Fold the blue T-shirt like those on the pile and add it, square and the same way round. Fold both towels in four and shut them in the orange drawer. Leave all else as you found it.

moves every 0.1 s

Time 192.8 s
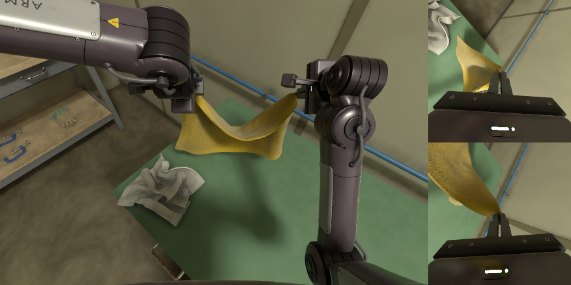C552 R555593359500571570500430571004e557622261 L481593359499571570500430571004e418511290 E500552

hold
R500499499
L501500498
hold
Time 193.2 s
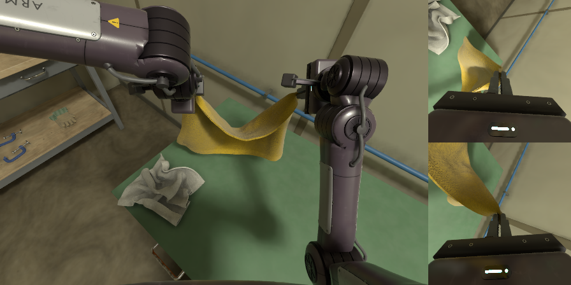C552 R555593359500571570500430571004e557622261 L481593359499571570500430571004e418511290 E500552

R501499499
hold
hold
hold
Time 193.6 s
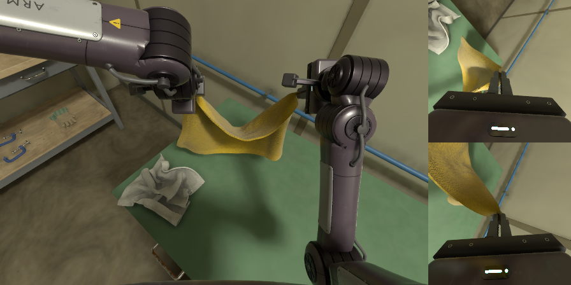C552 R556593359500571570500430571004e557622261 L481593359499571570500430571004e418511290 E500552

hold
hold
hold
hold
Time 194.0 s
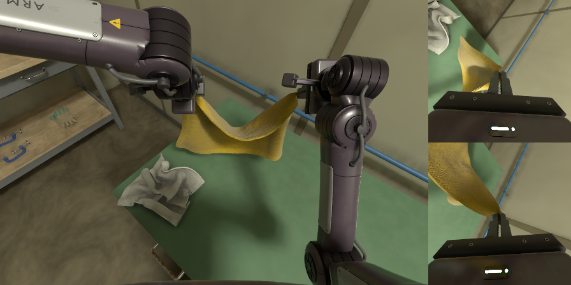C552 R556593359500571570500430571004e557622261 L481593359499571570500430571004e418511290 E500552

hold
hold
hold
hold
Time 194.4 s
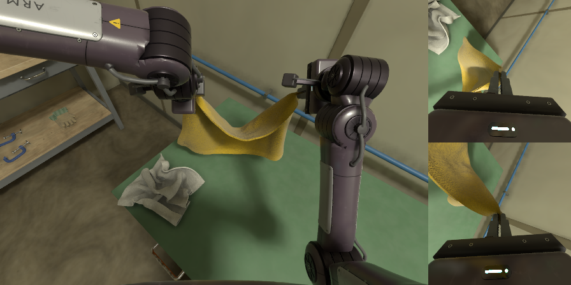C552 R556593359500571570500430571004e557622261 L481593359499571570500430571004e418511290 E500552

hold
hold
hold
hold
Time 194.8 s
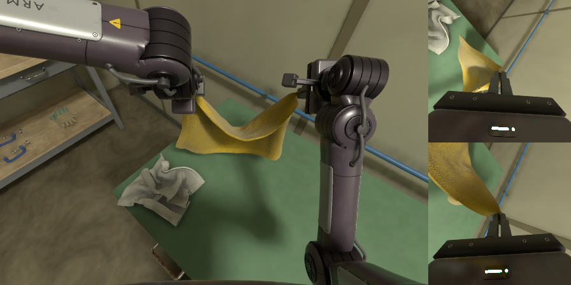C552 R556593359500571570500430571004e557622261 L481593359499571570500430571004e418511290 E500552

hold
hold
hold
hold
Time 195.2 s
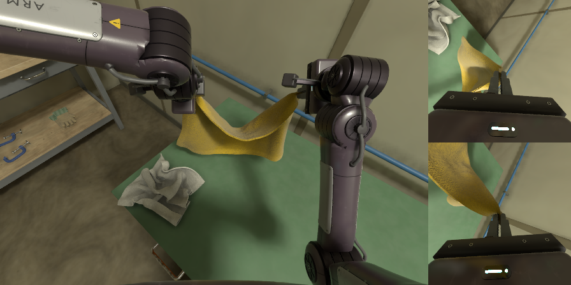C552 R556593359500571570500430571004e557622261 L481593359499571570500430571004e418511290 E500552

hold
hold
hold
hold
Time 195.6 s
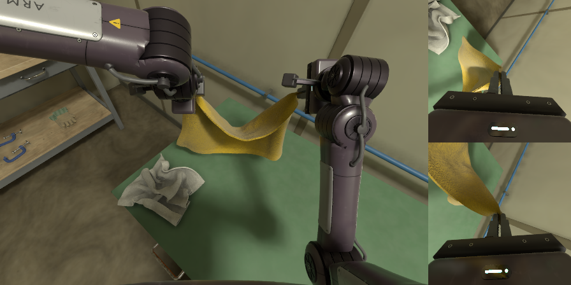C552 R556593359500571570500430571004e557622261 L481593359499571570500430571004e418511290 E500552

hold
hold
hold
hold
